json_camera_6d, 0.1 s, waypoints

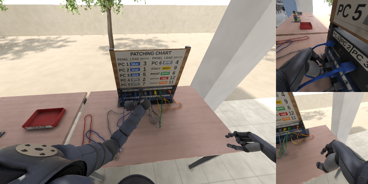R 446 238 447, -57 37 74, 47 -59 66, 17, tips 15 24 124, 15 70 125, 6 43 74, -10 40 66, -21 39 60. L -72 97 778, -6 13 99, 100 -6 7, 0, tips 15 -36 124, 16 -57 126, 6 -43 74, -10 -40 66, -21 -39 60. Base. Head 20 42. Camera 1470, 0 -74 -67
{"right": {"position": [0.446, 0.238, 0.447], "rotation": [-0.674, -0.722, -0.158, 0.473, -0.586, 0.658], "gripper": 0.017, "thumb": [0.015, 0.024, 0.124], "index": [0.015, 0.070, 0.125], "middle": [0.006, 0.043, 0.074], "ring": [-0.010, 0.040, 0.066], "little": [-0.021, 0.039, 0.060]}, "left": {"position": [-0.072, 0.097, 0.778], "rotation": [-0.072, -0.990, 0.122, 0.995, -0.064, 0.070], "gripper": 0.000, "thumb": [0.015, -0.036, 0.124], "index": [0.016, -0.057, 0.126], "middle": [0.006, -0.043, 0.074], "ring": [-0.010, -0.040, 0.066], "little": [-0.021, -0.039, 0.060]}, "base": [0.000, 0.000, 0.000], "head": [0.348, 0.732]}

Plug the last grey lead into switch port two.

{"right": {"position": [0.446, 0.238, 0.447], "rotation": [-0.667, -0.730, -0.149, 0.489, -0.580, 0.651], "gripper": 0.017, "thumb": [0.015, 0.024, 0.124], "index": [0.015, 0.070, 0.125], "middle": [0.007, 0.043, 0.074], "ring": [-0.010, 0.040, 0.066], "little": [-0.021, 0.039, 0.060]}, "left": {"position": [-0.071, 0.094, 0.780], "rotation": [-0.069, -0.990, 0.121, 0.996, -0.061, 0.067], "gripper": 0.000, "thumb": [0.017, -0.056, 0.118], "index": [0.020, -0.035, 0.118], "middle": [0.006, -0.043, 0.071], "ring": [-0.010, -0.040, 0.063], "little": [-0.021, -0.039, 0.057]}, "base": [0.000, 0.000, 0.000], "head": [0.344, 0.732]}
